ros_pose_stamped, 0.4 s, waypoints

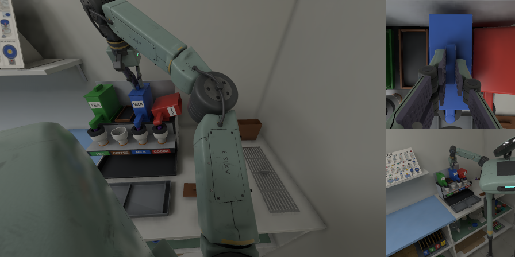R 465 585 367, 27 26 -93, 70 -71 1, 11. Base. Head 42 38. Camera 220 58 547, 59 53 -62, 67 -74 0
pose: {position: {x: 0.4649, y: 0.5852, z: 0.3666}, orientation: {x: -0.907, y: -0.374, z: -0.179, w: 0.071}}
gripper: {position: 0.0108}
base: {forward: 0.0000, left: 0.0000, turn_left: 0.000}
head: {pan: 0.732, tilt: 0.663}

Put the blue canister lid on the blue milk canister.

pose: {position: {x: 0.4644, y: 0.5846, z: 0.3513}, orientation: {x: -0.907, y: -0.374, z: -0.181, w: 0.072}}
gripper: {position: 0.0000}
base: {forward: -0.0001, left: 0.0000, turn_left: 0.000}
